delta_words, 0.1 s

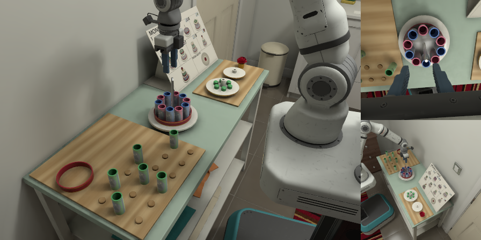R -35 456 878, 0 100 0, 49 0 87, 40. Base. Camera 1447, 0 62 79, 100 0 0

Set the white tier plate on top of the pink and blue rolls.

R right 6 down 1 away 10 tipaway 0 B500500500
